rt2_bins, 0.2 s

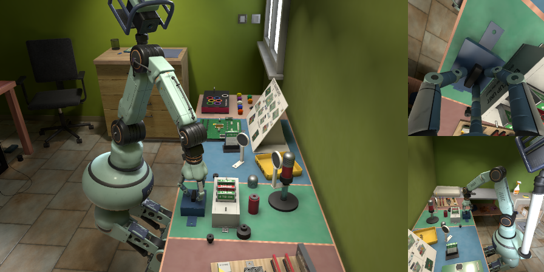R 324 -242 63, 0 0 -100, 99 13 0, 37, tips 0 -27 147, 22 13 146, -23 13 147. Base. Camera 557 -1151 820, -19 86 -48, 98 20 -2

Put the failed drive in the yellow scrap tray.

0 128 128 146 128 128 139 189 128 128 128 128 128 128 128 128 128 128 128 128
